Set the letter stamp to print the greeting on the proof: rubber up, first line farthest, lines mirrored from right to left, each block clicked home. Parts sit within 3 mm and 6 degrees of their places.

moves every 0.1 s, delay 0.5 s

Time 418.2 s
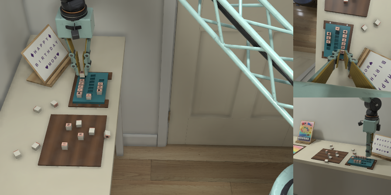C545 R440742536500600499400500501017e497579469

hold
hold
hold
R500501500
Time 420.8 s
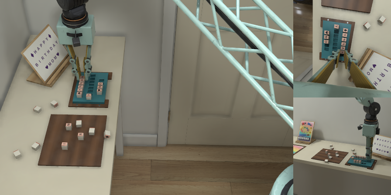C545 R440749536500600500400500502027e496583470

R500483499
R500479496
R502481483
R503487468
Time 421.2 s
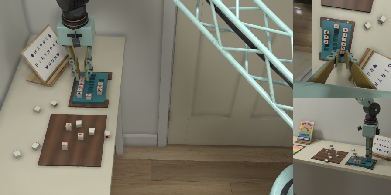C545 R440748536500600500400500502023e496582470

R504493455
R504497449
R505500447
R505500447499500499503
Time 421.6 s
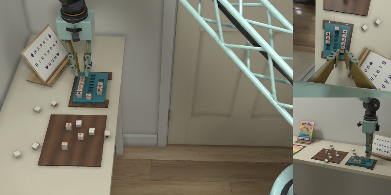C545 R440740533499600501400499502023e497575467

R505500447
R505500447
R505500447
R505500447
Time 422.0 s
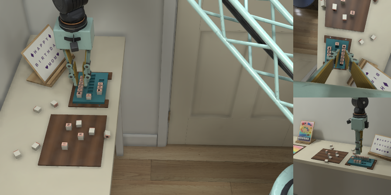C545 R442738512499600502400499502023e495563457

R505500448
R505501448
R504505452
R504509460
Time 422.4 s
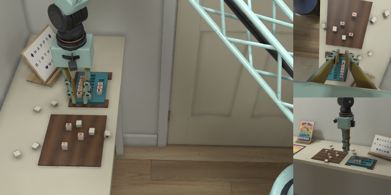C545 R444738489499600502400499502026e492554446

R503513476
R501513492
R500511500
R499506501
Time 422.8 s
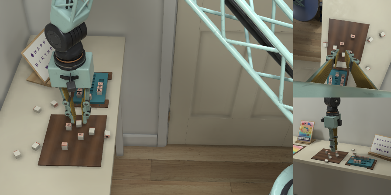C545 R446739470499600502400499502026e489549437

R499502500
hold
hold
hold
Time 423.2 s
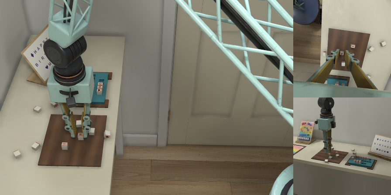C545 R447744461500600502400500502026e485550433

R501504500
R501507500500499500500
R500509500
R500508500
R500506500
